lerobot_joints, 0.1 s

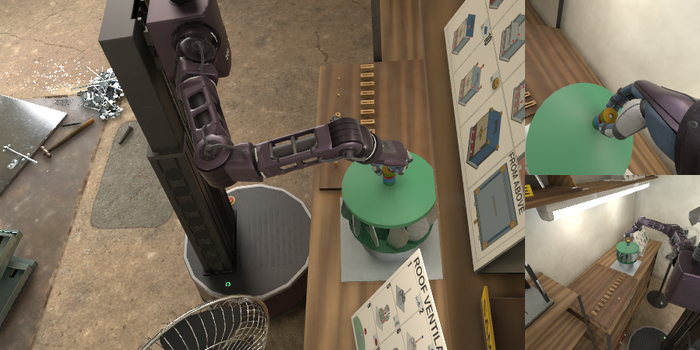R joints 67 83 -56 86 98 -66 -11, 480 -439 272, -2 8 -100, 97 23 0, 27, tips 14 19 104, 19 58 104, 5 59 104, -8 33 50, -18 34 46. Torso joints 762. Base. Camera 379 -1284 1356, -13 62 -77, 98 -2 -18
{"j1.pos": 66.6, "j2.pos": 82.6, "j3.pos": -55.7, "j4.pos": 85.8, "j5.pos": 97.7, "j6.pos": -65.5, "j7.pos": -11.4, "grip.pos": 34, "thumb_x.pos": 13.7, "thumb_y.pos": 18.7, "thumb_z.pos": 104.3, "index_x.pos": 19.5, "index_y.pos": 57.9, "index_z.pos": 104.2, "middle_x.pos": 5.2, "middle_y.pos": 58.7, "middle_z.pos": 104.5, "ring_x.pos": -7.9, "ring_y.pos": 33.4, "ring_z.pos": 50.4, "little_x.pos": -17.8, "little_y.pos": 33.6, "little_z.pos": 45.8, "t1.pos": 761.8, "forward.pos": 0.0, "left.pos": 0.0, "turn_left.pos": 0.0}

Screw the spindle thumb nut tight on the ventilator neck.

{"j1.pos": 71.5, "j2.pos": 79.2, "j3.pos": -59.1, "j4.pos": 78.3, "j5.pos": 106.5, "j6.pos": -72.2, "j7.pos": -41.6, "grip.pos": 17, "thumb_x.pos": 13.6, "thumb_y.pos": 31.3, "thumb_z.pos": 101.8, "index_x.pos": 19.5, "index_y.pos": 55.6, "index_z.pos": 104.3, "middle_x.pos": 5.2, "middle_y.pos": 54.2, "middle_z.pos": 103.5, "ring_x.pos": -8.4, "ring_y.pos": 33.9, "ring_z.pos": 53.3, "little_x.pos": -17.9, "little_y.pos": 32.9, "little_z.pos": 48.6, "t1.pos": 761.6, "forward.pos": 0.0, "left.pos": 0.0, "turn_left.pos": 0.0}
